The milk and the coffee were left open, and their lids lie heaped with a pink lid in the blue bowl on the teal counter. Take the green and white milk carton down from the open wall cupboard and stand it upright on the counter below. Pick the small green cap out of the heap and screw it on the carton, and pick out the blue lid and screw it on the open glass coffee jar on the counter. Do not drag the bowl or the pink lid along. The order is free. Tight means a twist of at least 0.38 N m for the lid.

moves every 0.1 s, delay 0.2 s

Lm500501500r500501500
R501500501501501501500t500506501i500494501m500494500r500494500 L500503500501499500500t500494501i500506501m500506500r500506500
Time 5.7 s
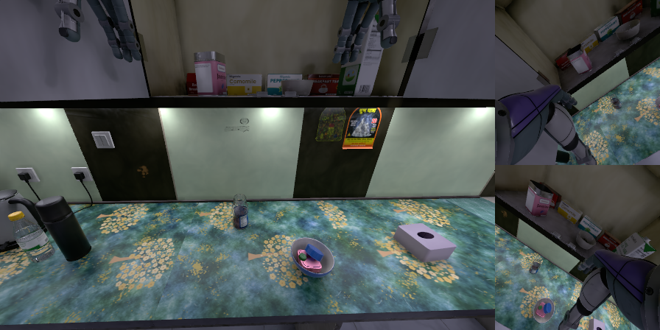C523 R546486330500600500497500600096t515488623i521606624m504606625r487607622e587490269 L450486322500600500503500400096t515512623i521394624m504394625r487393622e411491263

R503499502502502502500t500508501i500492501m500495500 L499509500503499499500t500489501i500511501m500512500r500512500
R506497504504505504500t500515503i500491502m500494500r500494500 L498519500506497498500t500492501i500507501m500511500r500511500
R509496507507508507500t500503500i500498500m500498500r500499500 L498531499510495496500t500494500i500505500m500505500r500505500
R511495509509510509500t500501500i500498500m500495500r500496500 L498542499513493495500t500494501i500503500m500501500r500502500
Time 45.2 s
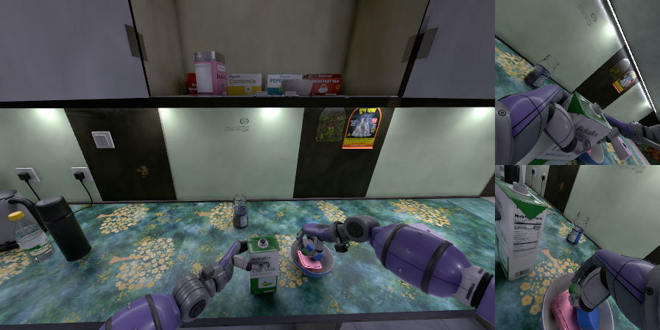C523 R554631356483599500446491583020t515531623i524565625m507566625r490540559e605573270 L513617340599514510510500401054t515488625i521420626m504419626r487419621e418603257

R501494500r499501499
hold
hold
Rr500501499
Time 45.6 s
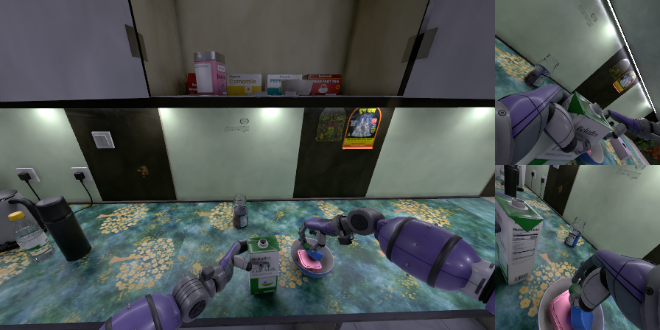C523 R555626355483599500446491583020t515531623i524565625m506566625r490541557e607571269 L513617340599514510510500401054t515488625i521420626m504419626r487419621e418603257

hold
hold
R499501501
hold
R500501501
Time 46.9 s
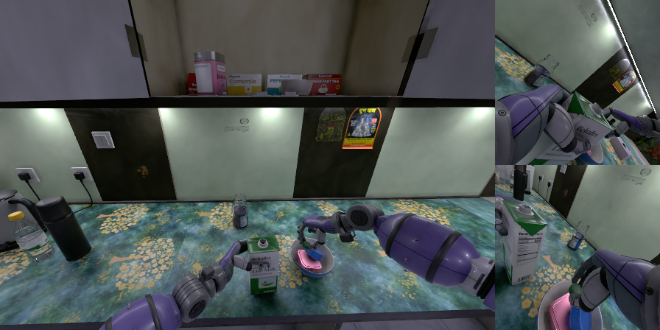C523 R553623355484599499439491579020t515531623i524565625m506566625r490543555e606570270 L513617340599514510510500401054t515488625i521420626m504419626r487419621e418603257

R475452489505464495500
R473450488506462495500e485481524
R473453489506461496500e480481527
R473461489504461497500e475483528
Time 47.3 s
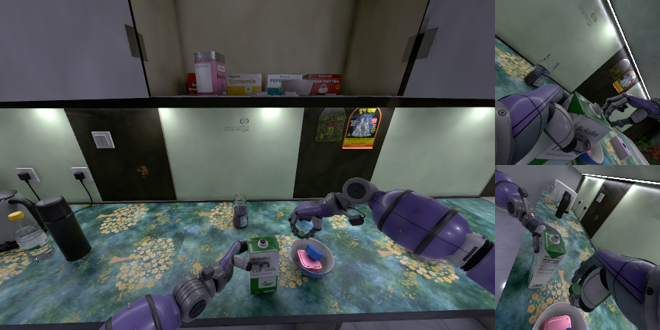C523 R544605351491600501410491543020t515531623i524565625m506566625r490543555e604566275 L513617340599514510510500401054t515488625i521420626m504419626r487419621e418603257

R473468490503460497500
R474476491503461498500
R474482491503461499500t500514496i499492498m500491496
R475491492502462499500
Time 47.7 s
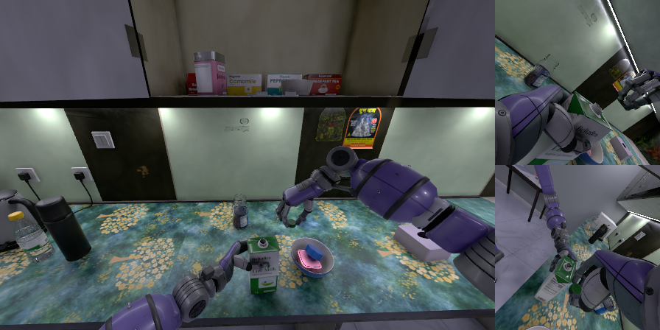C523 R534590346494600504401494488020t515531623i524565625m506566625r490543555e594559286 L513617340599514510510500401054t515488625i521420626m504419626r487419621e418603257

R475496493501462499500
R474501493500461499500
R474504493500461499500e451483517
R475506493500462500500e452478514
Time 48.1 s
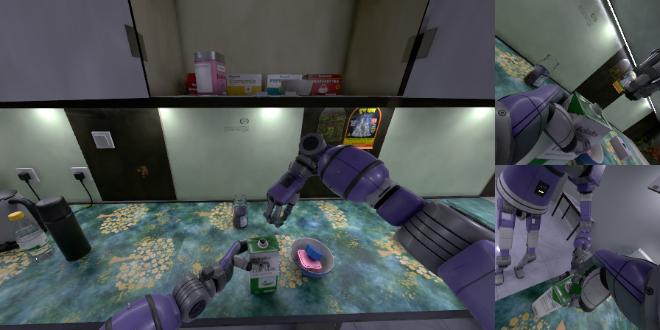C523 R523586343492600503422496438020t515530623i524564625m506565624r490543555e578555296 L513617340599514510510500401054t515488625i521420626m504419626r487419621e418603257

R478507495500467500500e456478509
R485512496500476500500e468488505 L499501500
R492515499500488500500e484496502
R498515500e495500501
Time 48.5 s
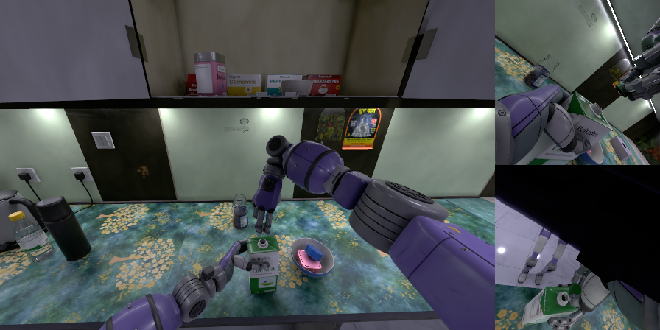C523 R513589340492600498462496407020t515530623i524564625m506565624r490543555e558548302 L513618340599514510510500401054t515488625i521420626m504419626r487419621e418603257

R500511500e499501500
R500504500501500500500e501500500
hold
hold
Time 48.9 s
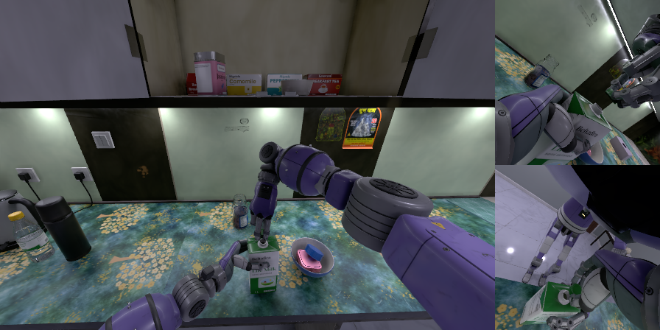C523 R512594340492600498468496405020t515530623i524564625m506565624r490543555e554547303 L513618340599514510510500401054t514488625i521420626m504419626r487419621e418603257

hold
R500502500500500499500
R500506501500500497500
R500511501501500495500
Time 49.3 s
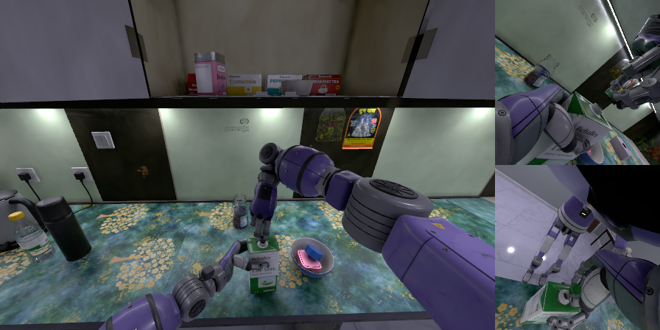C523 R512594340493600498468496405020t515530623i524564625m506565624r490543555e554547302 L513618340599514510510500401054t514488625i521420626m504419626r487419621e418602257

R500514501502500494500t502515496m500492497
R500513500
R500511500
R500507500
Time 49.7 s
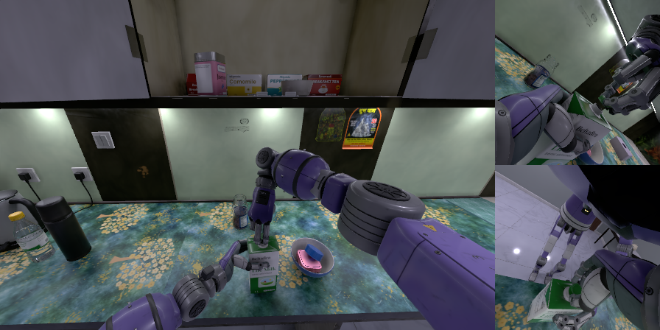C523 R513599340499600500468500405020t515530623i524564625m506565624r490543555e552548302 L513618340599514510510500401054t514488625i521420626m504419626r487419621e418602257

R500504500
hold
hold
hold
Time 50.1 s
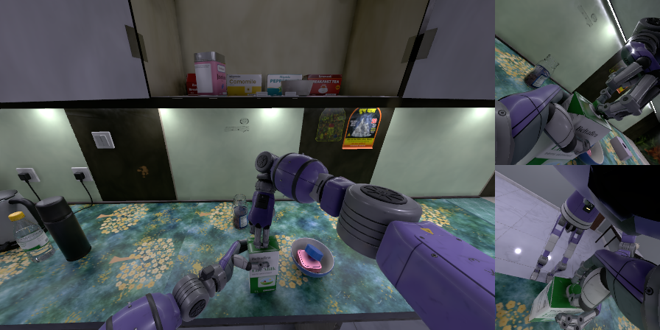C523 R513602340499600500468500405019t515530624i524563625m506565624r490543555e552549302 L513618340599514510510500401054t514488625i521420626m504419626r487419621e418602257

R500501500
R500502500500502499500
R500501500500511499500 Lt499479496i500511498r500503500
R500501500500522500500
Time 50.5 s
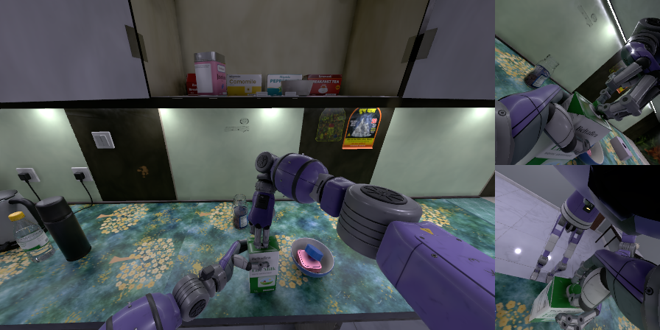C523 R513602340500600500468500405019t515530624i524563625m506565624r490543555e552550302 L513618340599514510510500401054t514488625i521420626m504419626r487418621e418602257

R501502500500536501500e544505494
R501501499500547500500
R500501499500553500500 Lt500480497r500503500
R500501499500554501500e558503480
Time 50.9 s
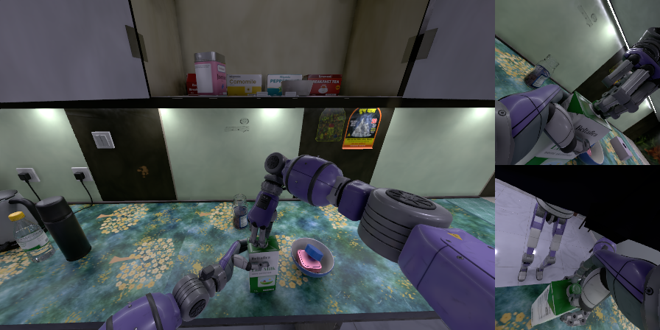C523 R513602340500600500436500423019t515530624i524563625m506566624r490543555e562551301 L513618340599514510510500401053t514487624i521419625m504418626r487418622e418602257

R500501499500555501500
R500501499500554501500
R499501499500552501500
R499501499500548501500e526485485
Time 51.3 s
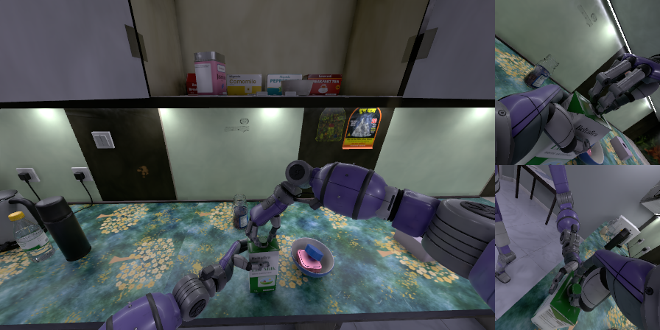C523 R513602340501600500401501488019t515530624i524563625m506566624r490543555e584552294 L513618340599514510510500401054t514487624i521419625m504418626r487418622e418602257

R499501499500544501500
R499501499500543500500e509497494
R499501499500545500500e502514497
R499502500500547500500
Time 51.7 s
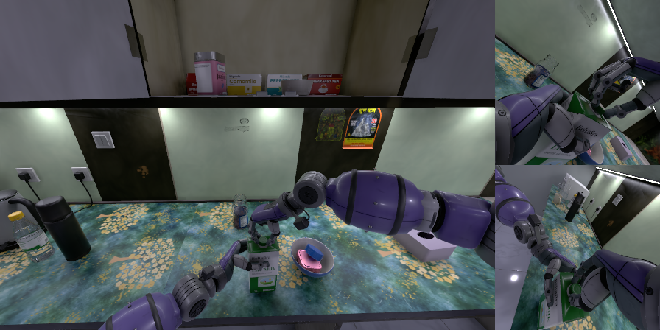C523 R513602339500600500415500552019t515530624i524563625m506566624r490543555e595546288 L513617340599514510510500400054t514487624i521419625m504418626r487418622e418602257

R499501501500550500500
R499501501500553500500
R499501501500552499500
R499501501501545499500
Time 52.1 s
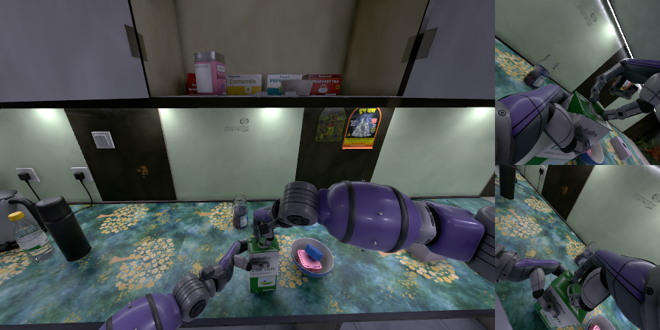C523 R512602339500600500465500594019t515530624i524563625m506565624r490543555e593551289 L513618340599514510510500400054t514487624i521419625m504418626r487418622e418602257

R500501500500533499500t501511497i498494498m500494498e473498514
R500501500500518500500t500504499i499498499m500498499
Rt500499500i500501500m500501500
Rt500499500i501501500
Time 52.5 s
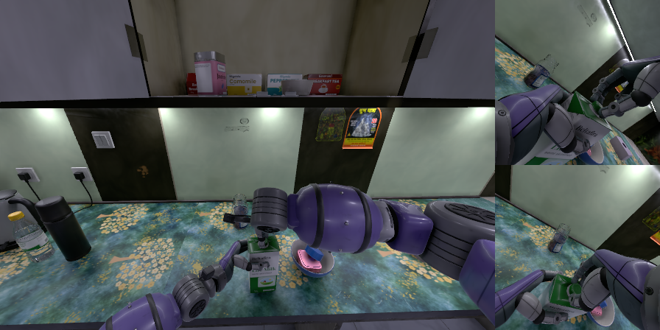C523 R512602340500600500521500598020t515530624i524563625m506565624r490543555e581553295 L513617340599514510510500400054t514487624i521419625m504419626r487418622e418602257

R500501499499500499500t500499500i500502500m500502500
Rt500498500i500503500m500503500
R500500500t500497500i500503500m500504500
Ri500503500m500502500 Lt501480497
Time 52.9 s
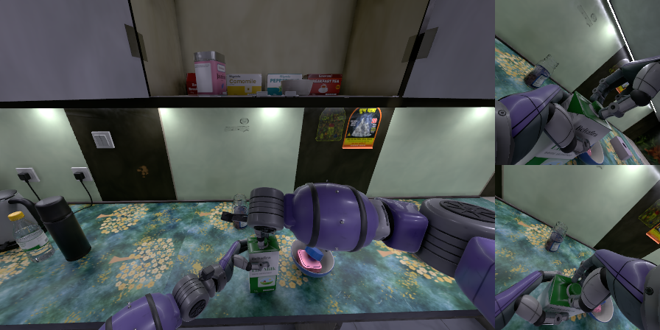C523 R512602339500600500523500597024t515528624i524566625m506568624r490543555e580552296 L513617340599514510510500401054t514487624i521419625m504419626r487418622e418603257

R500499500500499500500t500498500m500499500r500500501
R500500500500490500500t500498500m500499500r500499505
R500500500500478500500i500501501m500500501
R501500500500464501500m501501501r500499505e529494486
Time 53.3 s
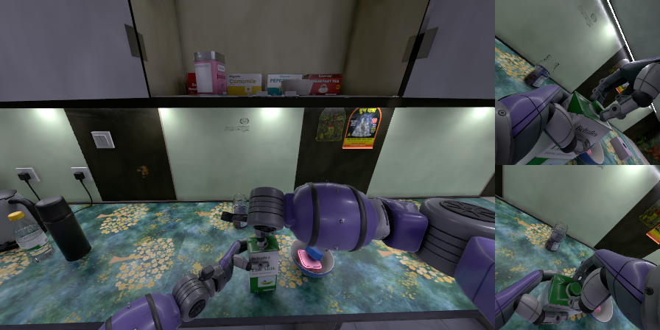C523 R512602339500600500521500598029t515525624i524569625m506569624r490543556e580552296 L512617340599514510510500401054t515487624i521419625m504419626r487418622e418603257

R501501499500454501500t500499501m501501501r500499505
R501501499500448501500i500501500r500499505
R501500500500448501500r500499504
R500499501500450501500e513488492
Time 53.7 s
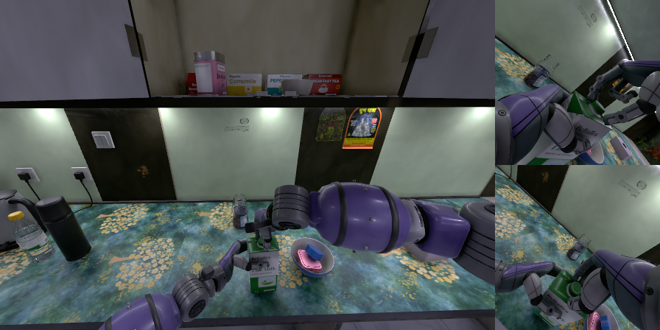C523 R512602339500600500477500597032t515524624i524570626m506570625r490541562e590551291 L513617340599514510510500401054t515487624i521419625m504419626r487418622e418603257

R500500502500455501500
R500500502500456501500
R500500501500456501500
R500499501500454500500
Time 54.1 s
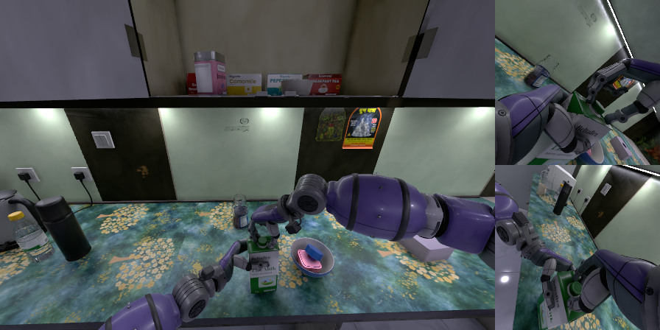C523 R513602339501600500416501554033t515523625i524571626m507570625r490540566e596547287 L513617340599514510510500401054t515487624i521419625m504419626r487418622e418603257

R500500500500452500500
R499500500500448500500
R499500501500446500500e454502522
R499500501500450500500
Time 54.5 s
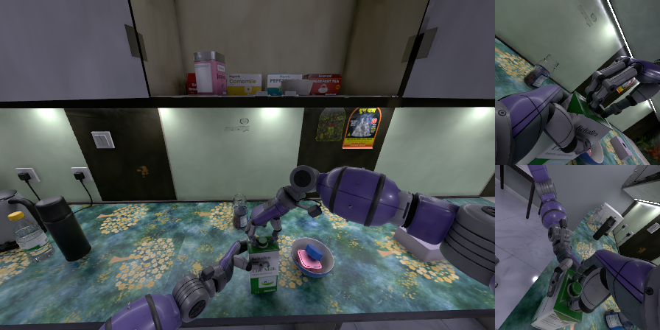C523 R513602340500600500400500491033t515523625i524571626m507570625r490540566e589552291 L513617340599514510510500401054t516488624i521419625m504419626r487418622e418603257

R500500501500460500500
R500500500500471500500
R500500500500485499500
R500500500
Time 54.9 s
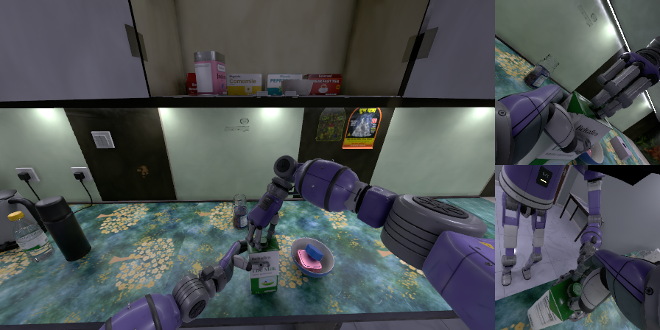C523 R513602340499600500422499437033t515523625i524571626m507570625r490540566e571553299 L513617340599514510510500401054t516488624i521419625m504419626r487419622e418603257

Lt498480497
hold
hold
R499500500
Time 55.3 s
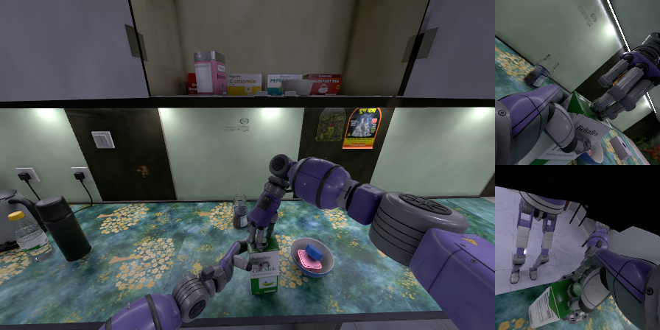C523 R513602340500600499431499427033t515523625i524571626m507570625r490540566e566552300 L513617340599514510510500401054t516488624i521419625m504419626r487419622e418603257

R498500500t500506500i499495500m500496500
Rt500507500i499490500m500490500
Rt500507500i500494500m500495500
Rt500501500i500494500m500497500
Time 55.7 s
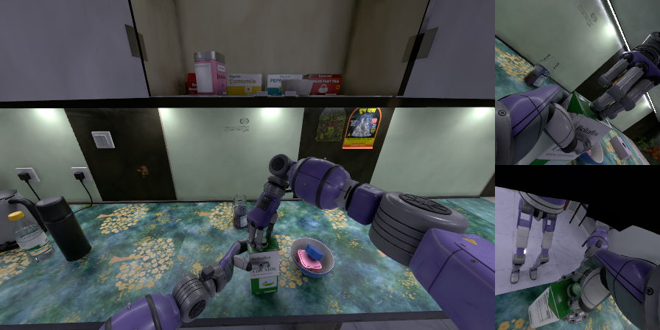C523 R512602340500600500431500427028t515526625i524569626m507568626r490540566e566552300 L513617340599514510510500400054t516488624i521419625m504419626r487419622e418603257

Rt501513496i499495498m499494497
Rt503530488i498487495m499486493r500500497 Lt497479497m501507498r501503500
Rt505538482i497483493m499482491
Rt504532487i498485495m499484493r500500497
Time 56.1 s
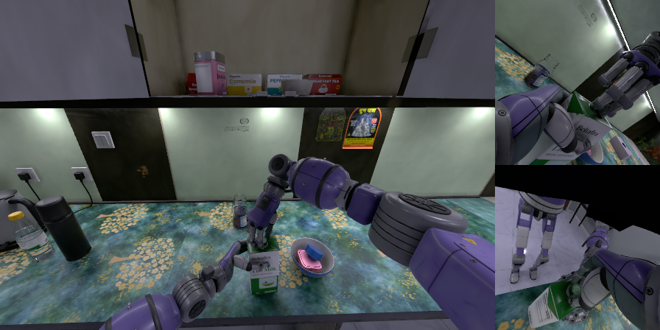C523 R512602340500600500431500427020t515529625i524563626m506565625r490540566e566552300 L513617340599514510510500400054t516488624i521419625m504419626r487419622e418603257

R499500500500503500500r500500497
R499500500500513500500i498485494
R500500500501527500500t503529488i497486495m500485494r500500497e531500491
R501501500501542500500
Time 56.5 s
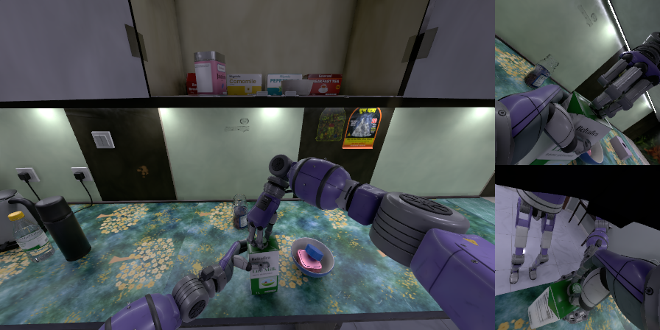C523 R512602340500600500429500429018t515531624i524563625m506564625r490540561e567552300 L513617340599514510510500400054t516488624i521420625m505420625r488419622e418603257

R501501500500551500500r500501497
R500501500500555501500t505533485i498483494m499482492e547495478
R499501500500554501500t505537482i498481493m499480491r500501498
R499500499500549501500t506538481i497480492m499480490r500501498
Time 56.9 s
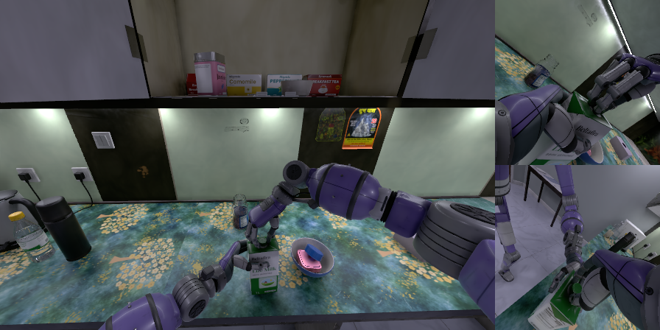C523 R512603340501600500402501482018t514531624i523563625m506565625r490541558e582553295 L513618340599514510510500400054t516488624i521420625m505419625r488419622e418602257

R499500500500545501500
R499501500500543501500t506537482i496481492r500501499
R499501499500544500500t505536483e504509497
R499501500500546500500t506533485i497483494m499482492r500501500e496526500
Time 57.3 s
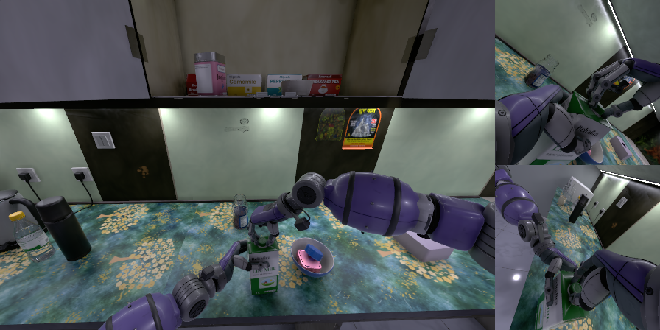C523 R512603340501600500409500541018t514531624i524563625m506565625r490542556e594548288 L513618340599514510510500400054t516488624i521420625m505419625r488419622e418602257

R499500502500550500500t507526490i497488496m499485493r500501499
R500500502500553500500t511528489m499483493
R500500502501547500500t512527489i497490496
R500499501501536500500t513530488i497489496m499481492
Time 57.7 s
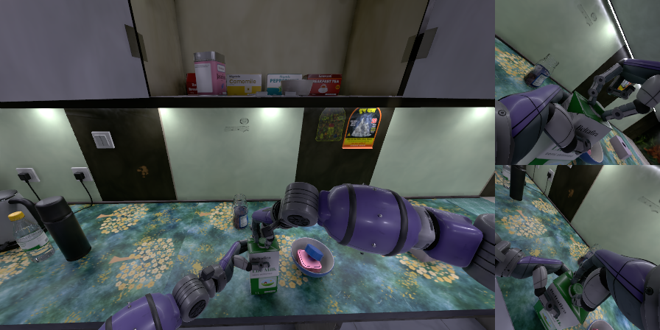C523 R512603339500600500460500592017t509531624i524560625m507566626r490543555e593554288 L513618340599514510510500400054t516488624i521420625m505419625r488419622e418602257

R500499501500521500500t515530487m498480491r500500501
R500499501500509500500t516531486i497489495m498479490 L499500501
Rt517531486
hold
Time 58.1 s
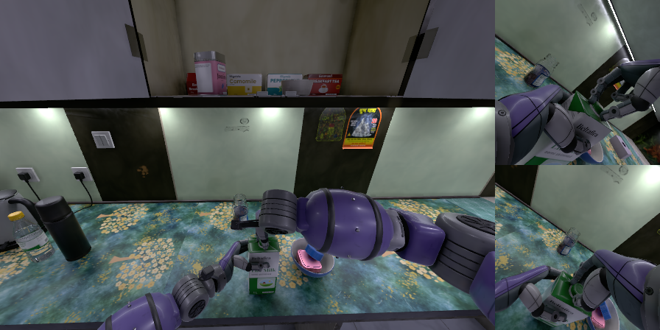C523 R512603339500600500501500600016t507532623i524559624m507567626r490543555e585557292 L513618340599514509509500400054t515488624i521420625m505419625r488419622e418602257

Rt518534484i497488495m498478489
R501499501499505500500t518535483i497487495m498477489
R502499501499510500500t519536483
R502500501500513500500
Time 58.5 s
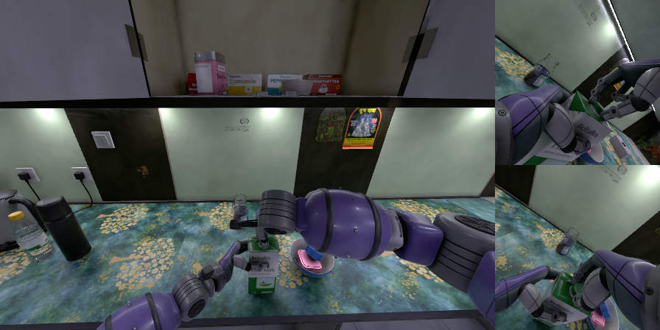C523 R512603339500600501502499600016t508532623i524559624m506566626r490543556e585557293 L513617340599514509509500400054t515488624i521420625m505419625r488419622e417602258

R501500500500513500500t520536483
R501500500500509499500t512535483m498475488
Rt493511495i499492497m499488495 Li500507500m499503500r499502500
Rt492506498i499490497m499492497
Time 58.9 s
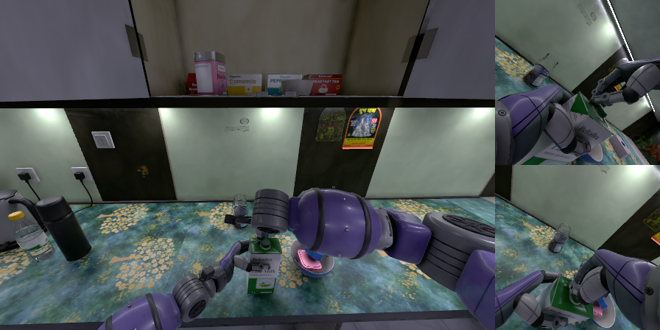C523 R512603340499600501519499598000t526551617i523557623m506558623r490543556e582558294 L513617339599514509509500400054t514491624i521423625m505422625r488420622e418602258

Rt490483507i501502502m500504503r500497507
Rr500498507 Lt501475497i499505499
R500498498t491483506m500504502r500499506
R500496499t490482505i500501500m500503501r500499505
